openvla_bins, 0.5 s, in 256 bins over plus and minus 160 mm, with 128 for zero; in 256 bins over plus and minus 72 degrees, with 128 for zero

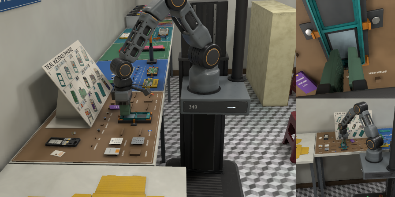R -93 53 1210, 6 91 41, -11 42 -90, 11. Base. Camera 580, -6 -91 -41

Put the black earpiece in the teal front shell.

128 133 130 128 128 128 23 128 128 128
